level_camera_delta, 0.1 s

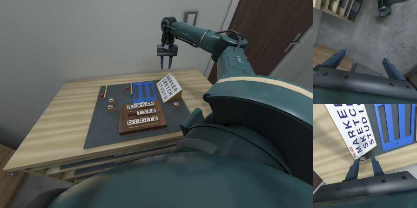R 58 302 618, -1 100 -1, -100 -1 -7, 36. L -528 287 -170, -1 100 1, 48 2 -88, 110. Base. Head -46 46. Camera 434, 0 72 70, 100 0 0

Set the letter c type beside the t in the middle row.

R512521531501488500500 L500500500 E501500
